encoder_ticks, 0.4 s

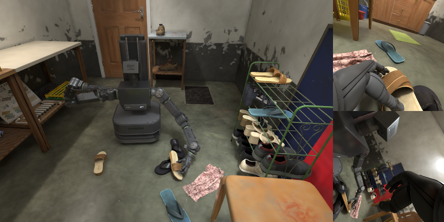R joints 81 71 -35 114 147 -69 -54, 358 -176 593, 31 58 -75, -29 81 50, 31, tips 13 17 105, 18 61 105, 3 61 105, -10 61 102, -23 63 92. L joints 20 41 -12 59 98 -55 -5, 546 346 68, 0 -80 -60, -98 -12 17, 79, tips 13 7 104, 17 -83 106, 3 -86 105, -11 -86 102, -23 -82 89. Torso joints 13. Base. Camera 1483 195 1166, -85 5 -53, 5 100 1
2973,2859,1644,3348,3726,1266,1431,31,13,17,105,18,61,105,3,61,105,-10,61,102,-23,63,92,2271,2512,1907,2721,3165,1420,1990,79,13,7,104,17,-83,106,3,-86,105,-11,-86,102,-23,-82,89,13,0,0,2048

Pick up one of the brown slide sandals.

2973,2859,1644,3348,3726,1266,1431,31,13,17,105,18,61,106,3,60,105,-10,61,102,-23,63,92,2271,2505,1903,2722,3159,1426,1992,74,13,3,104,17,-85,105,3,-82,105,-11,-83,102,-23,-79,91,13,0,0,2048
